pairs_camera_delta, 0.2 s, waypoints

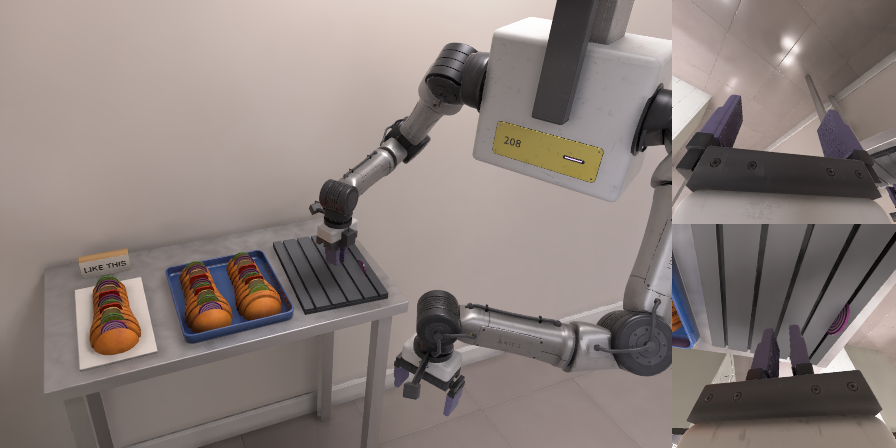R 1 84 1473, -4 86 51, 69 -35 64, 17. L 166 307 1070, -4 85 52, -78 -35 51, 94. Camera 917, 4 -85 -52

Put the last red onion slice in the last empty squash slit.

R: position x=+51 y=-10 z=+30 rotation rx=-0.7 ry=+15.8 rz=+9.6 | L: position x=+0 y=+0 z=+0 rotation rx=-0.1 ry=+0.0 rz=+0.0
